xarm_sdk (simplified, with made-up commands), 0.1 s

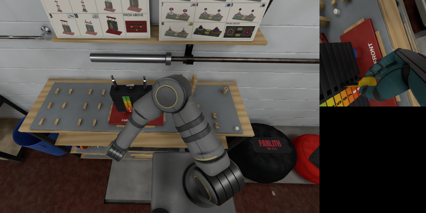R 349 299 144, 97 20 -10, 0 -43 -90, 17, tips 13 23 105, 18 51 106, 4 53 105. Base. Head 0 57. Camera 14 165 786, 54 0 -84, 0 -100 0
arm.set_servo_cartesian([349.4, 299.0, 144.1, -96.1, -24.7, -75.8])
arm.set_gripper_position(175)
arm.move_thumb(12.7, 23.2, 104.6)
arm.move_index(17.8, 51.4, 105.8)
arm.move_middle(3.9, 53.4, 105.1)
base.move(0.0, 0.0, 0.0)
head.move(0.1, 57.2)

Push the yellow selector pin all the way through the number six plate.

arm.set_servo_cartesian([359.4, 299.1, 144.4, -96.1, -24.7, -75.8])
arm.set_gripper_position(11)
arm.move_thumb(13.9, 35.5, 101.5)
arm.move_index(17.1, 43.0, 103.2)
arm.move_middle(3.5, 49.0, 103.0)
base.move(-0.1, 0.0, 0.0)
